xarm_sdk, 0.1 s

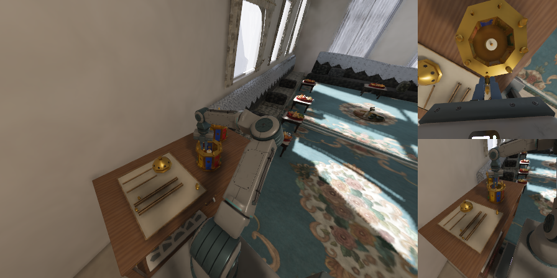R 483 -302 222, -1 0 -100, -79 -61 1, 11. Base. Camera -13 121 795, 58 -54 -61, -68 -74 1
arm.set_servo_cartesian([483.0, -301.9, 221.9, 179.4, 0.2, -52.4])
arm.set_gripper_position(87)
base.move(0.0, 0.0, 0.0)

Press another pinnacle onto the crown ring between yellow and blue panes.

arm.set_servo_cartesian([482.5, -301.9, 219.3, 179.4, 0.2, -52.5])
arm.set_gripper_position(0)
